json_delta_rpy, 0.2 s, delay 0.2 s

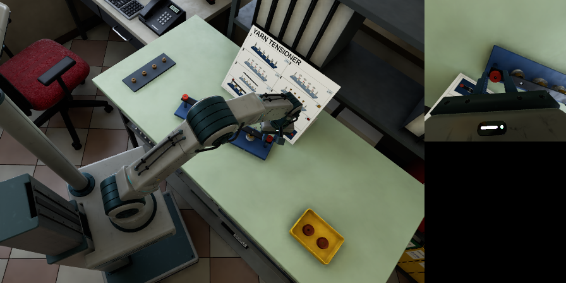R 626 36 91, 0 0 -100, -90 44 0, 33. Base. Camera 145 -299 1040, 25 38 -89, 90 -42 7

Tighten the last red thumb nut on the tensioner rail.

{"arm": {"rotation": {"roll": 0.2, "pitch": -0.1, "yaw": 24.0}}}
